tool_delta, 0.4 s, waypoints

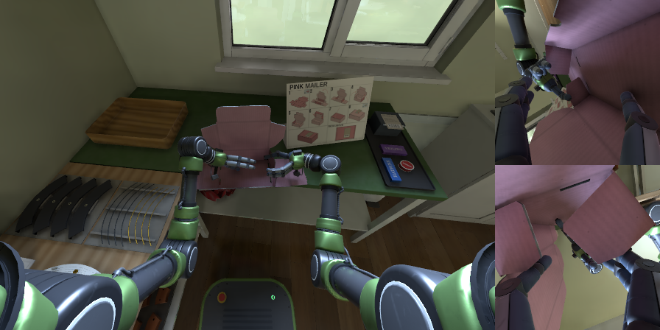R 89 600 472, -98 16 -7, 4 -19 -98, 77, tips 0 -48 145, 12 46 147, -12 46 147. L -16 610 467, 89 46 4, -43 79 44, 126, tips 0 75 145, 12 -74 147, -12 -74 147. Base. Head 0 52. Camera 687, 0 79 62, 100 0 0

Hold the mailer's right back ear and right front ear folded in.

R503483510503499490499t500500500i500500500m500500500 L507509506502501495500t500520488 B500500500
